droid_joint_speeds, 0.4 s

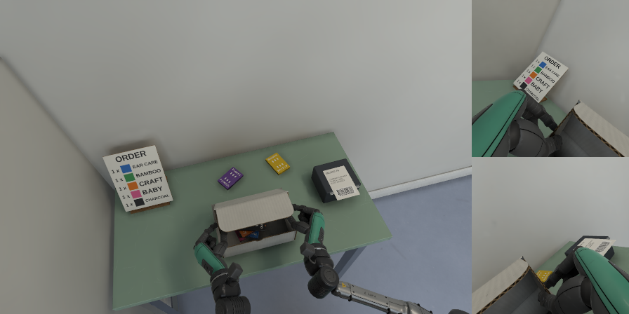R joints 62 20 -62 101 -19 -76 139, 667 3 143, 78 49 -38, 58 -80 14, 1, tips 18 34 124, 16 54 126, 6 45 63, -10 42 56, -22 42 51. L joints 26 20 -14 119 -20 -60 108, 645 218 145, 85 -37 -37, -44 -89 -13, 2, tips 16 -33 125, 17 -56 126, 6 -45 63, -10 -43 56, -22 -42 51. Torso joints 163. Base. Camera 308 149 933, 59 -2 -81, -14 -99 -8

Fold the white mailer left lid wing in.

[0.00, 0.00, 0.00, 0.00, 0.00, 0.00, 0.00, 0.72, -0.006, -0.037, 0.001, -0.003, 0.047, -0.005, 0.000, -0.003, 0.025, 0.000, -0.007, 0.019, 0.000, -0.004, 0.011, 0.00, 0.00, 0.00, 0.00, 0.00, 0.00, 0.00, 0.64, -0.003, 0.051, 0.000, -0.007, -0.065, -0.005, 0.000, 0.003, 0.022, 0.000, 0.006, 0.015, 0.002, 0.006, 0.014, 0.000, 0.000, 0.000, 0.000]
